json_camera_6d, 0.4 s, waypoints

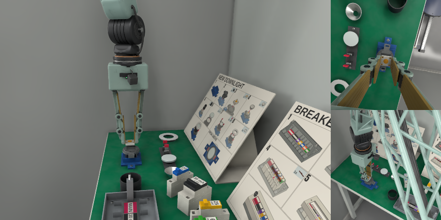R -120 86 827, -1 96 27, -98 4 -19, 29. Base. Camera 399, 1 -96 -27
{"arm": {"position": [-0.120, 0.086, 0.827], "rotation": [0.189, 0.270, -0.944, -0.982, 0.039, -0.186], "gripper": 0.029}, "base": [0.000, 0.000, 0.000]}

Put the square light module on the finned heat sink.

{"arm": {"position": [-0.116, 0.091, 0.827], "rotation": [0.155, 0.271, -0.950, -0.988, 0.029, -0.153], "gripper": 0.027}, "base": [0.000, 0.000, 0.000]}
